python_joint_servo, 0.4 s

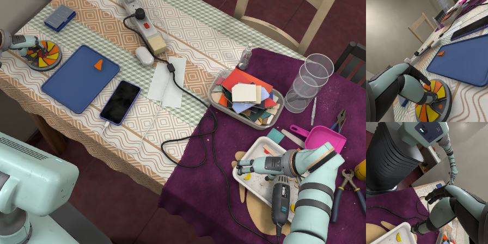R joints 102 70 -96 68 -61 104 40, 549 -275 171, 1 12 -99, -45 89 11, 61, tips 12 3 105, 18 76 105, 3 76 105. L joints -10 89 4 96 129 -34 -29, 471 490 54, 15 -13 -98, -92 33 -19, 12, tips 12 -22 105, 13 -56 106, 5 -36 62. Torso joints 166. Base. Camera 134 -292 1155, 38 23 -90, 63 -77 7
right.servo_j([1.784, 1.219, -1.671, 1.190, -1.068, 1.811, 0.706])
right.gripper.move(0.061)
right.move_thumb(0.012, 0.003, 0.105)
right.move_index(0.018, 0.076, 0.105)
right.move_middle(0.003, 0.076, 0.105)
left.servo_j([-0.177, 1.551, 0.074, 1.680, 2.246, -0.594, -0.507])
left.gripper.move(0.012)
left.move_thumb(0.012, -0.022, 0.105)
left.move_index(0.013, -0.056, 0.106)
left.move_middle(0.005, -0.036, 0.062)
torso.move(0.166)
base.move(0.000, 0.000, 0.000)

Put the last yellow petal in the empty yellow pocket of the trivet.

right.servo_j([1.783, 1.218, -1.671, 1.187, -1.069, 1.812, 0.704])
right.move_thumb(0.012, 0.002, 0.105)
right.move_index(0.018, 0.077, 0.105)
right.move_middle(0.004, 0.076, 0.105)
left.servo_j([-0.123, 1.596, -0.003, 1.674, 2.215, -0.588, -0.461])
left.move_index(0.013, -0.057, 0.106)
